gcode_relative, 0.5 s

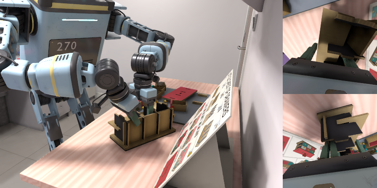R 558 -59 88, 8 49 -87, -99 15 -1, 5. L 505 29 61, 1 0 -100, 99 -14 1, 80. Base. Camera 1037 -539 426, -65 68 -33, 72 70 3

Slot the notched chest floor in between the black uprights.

T1 G91 G1 X0.0 Y0.0 Z0.0 A0.0 B0.0 C0.0 S0.4
T2 G91 G1 X-3.2 Y-0.1 Z8.3 A-1.6 B-10.2 C0.1 S79.8
